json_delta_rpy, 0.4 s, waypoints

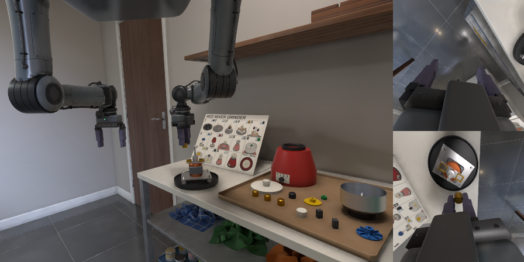R 428 -71 177, 0 -1 -100, -75 66 0, 22. L 381 234 189, 0 0 -100, -15 -99 0, 94. Base. Camera -559 -178 365, 99 5 -14, 5 -100 -5

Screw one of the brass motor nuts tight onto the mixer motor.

{"right": {"position": {"x": 9.3, "y": 13.8, "z": -64.1}, "rotation": {"roll": 0.4, "pitch": 0.1, "yaw": 9.7}, "grip": 0.17}, "left": {"position": {"x": 0.2, "y": -0.3, "z": 0.0}, "rotation": {"roll": -0.1, "pitch": 0.0, "yaw": 0.0}}, "base": {"forward": -0.2, "left": -0.3, "turn_left": 0.0}}
